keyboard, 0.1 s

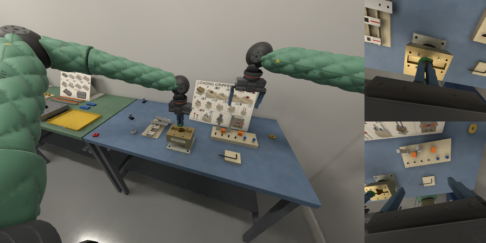R 292 274 524, 0 100 0, 97 0 -23, 110. L -11 396 543, 0 100 1, 95 0 -31, 6. Base. Camera 546, 0 58 81, 100 0 0

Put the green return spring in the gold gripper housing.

L> d1 f5 s3 z4
